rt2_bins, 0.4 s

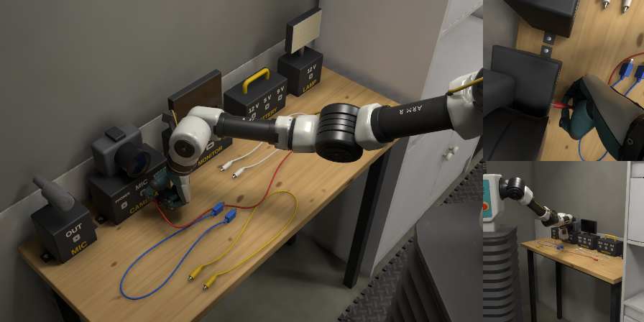R 619 -425 41, 80 16 -58, -53 -29 -80, 0, tips 12 36 105, 19 56 108, 6 45 63, -10 43 56, -22 42 51. Base. Camera 519 475 1018, -9 -72 -69, -99 12 1

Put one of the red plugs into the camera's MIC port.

0 130 126 128 128 128 128 255 128 128 128 128 128 128 128 128 128 128 128 128 128 128 128 128 128 128
